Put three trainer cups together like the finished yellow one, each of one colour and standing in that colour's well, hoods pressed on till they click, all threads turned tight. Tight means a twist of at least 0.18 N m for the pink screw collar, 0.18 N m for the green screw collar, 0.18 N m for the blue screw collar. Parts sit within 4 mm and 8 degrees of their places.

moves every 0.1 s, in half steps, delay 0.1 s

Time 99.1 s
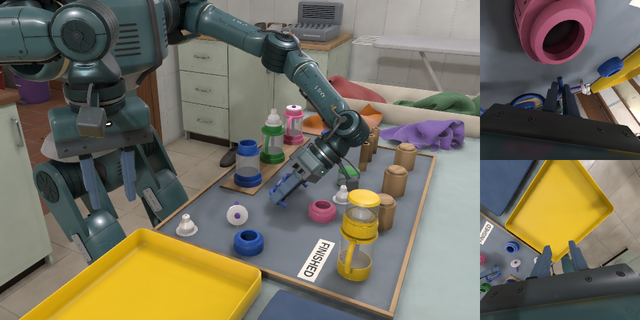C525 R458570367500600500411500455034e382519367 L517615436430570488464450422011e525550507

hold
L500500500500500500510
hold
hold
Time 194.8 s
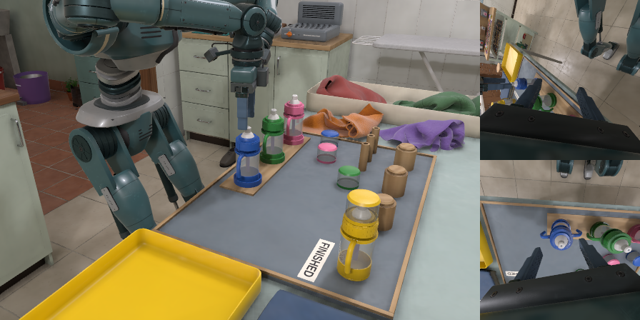C525 R504580466500600500511500599072e439513429 L500579539459567438512571569068e521525647

R500500500502390500500 L478500443487474525500
R500500502500390498500 L482500443487474523500
R500500502500388500500 L486502443489474524500
R500500500500390500500 L490502444489474524500
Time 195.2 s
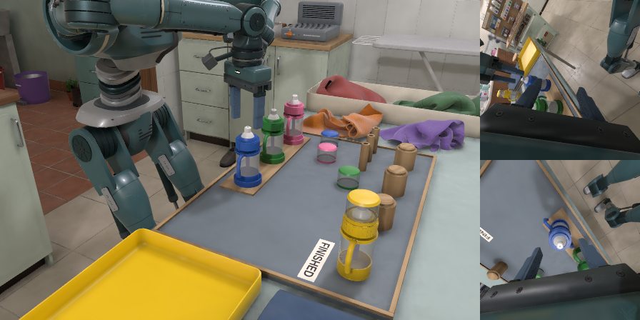C525 R504580467500600500433500574072e439515429 L495579526461553424484577562068e526527639

R500500500502390500500e500502500 L490502444487474525500
R500500500502390500500 L492502446489474526500e535440397
R500500500500388500500 L496506446491472524500e528466403
R500500498500390500500 L502512448491470522500e519512427
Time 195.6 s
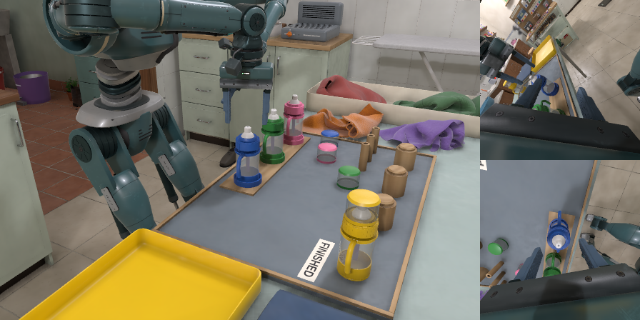C525 R504580467500600500400500490072e439516429 L493580512469538413456576548068e535520618

R500500500500388500500 L502514452491470522500e512546444
R500502500502388500500 L502514452491470522500e510552452
R500500500502390500500 L500514454491470522500
R500500500500390500500 L500518456491470522500
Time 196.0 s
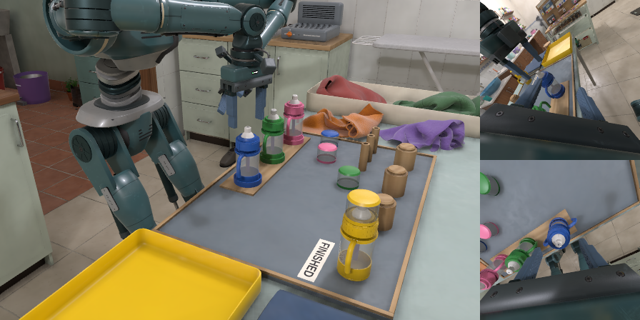C525 R504580467500600500441500419072e439518429 L493583502485528405435569531068e538530606

R500500500500390500500 L502518458491470522500
R500500500500390500500 L502520460493470522500
R500500500500398500500e500500500 L502522462493470522500
R500500500500436500500 L501522466493468520500
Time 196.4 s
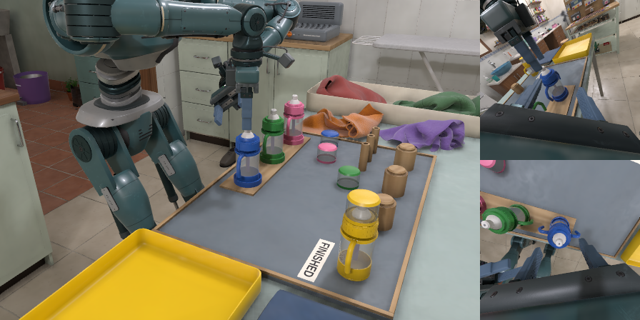C525 R504580466500600500519500402072e439519428 L493587492503521402419558510068e536543595

R500500500500476500500 L501522468493468520500
L501522470491468520500
L501524472491470520500
L499522474493470520500
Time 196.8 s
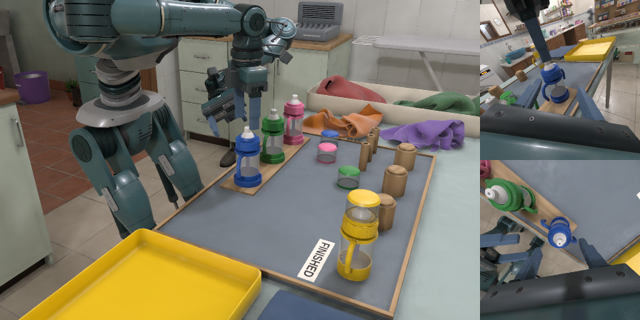C525 R504580466500600500538500407072e439519428 L494592485523517404412545487068e531557586

L499520476491468520500
L499520478491468518500
L499518480491468518500e458550462
L499516482489468518500e456546464
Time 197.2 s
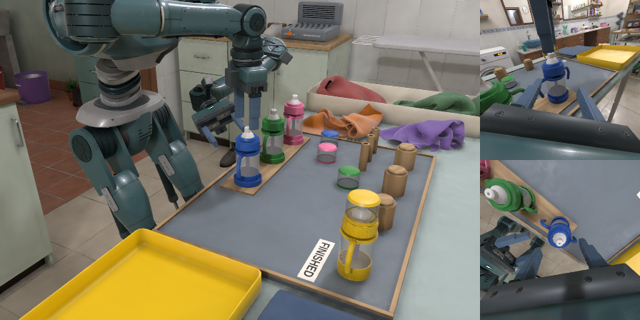C525 R504580466500600500537500407072e439519428 L494597480543516411412531463068e522570577

L497514484489468518500
L499512486489470518500
L499510488487470517500
L500508490487470515500
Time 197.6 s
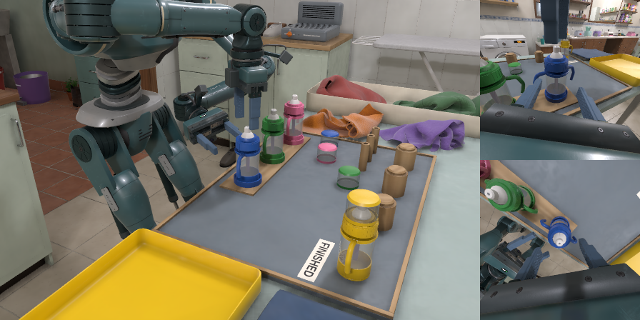C525 R504580466500600500537500407072e439519428 L493599477559516421419517443068e514577572

L500508492487470515500
L500506494489476512500
L500504496494484508500
L500502498496492506500
